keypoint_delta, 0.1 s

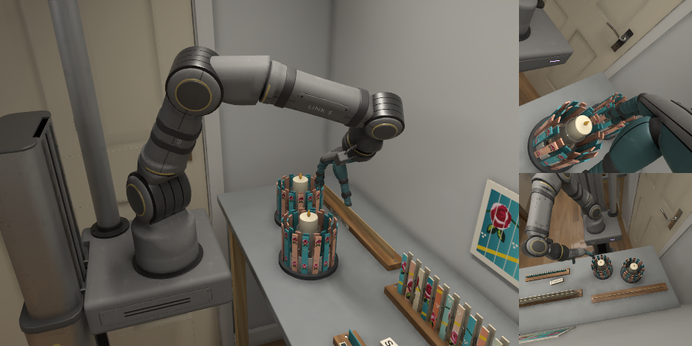R 142 401 751, 0 100 0, -47 0 88, 81, tips 13 -11 103, 18 88 105, 3 90 105. Base. Camera 634, -1 43 90, 100 2 0

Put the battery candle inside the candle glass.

done
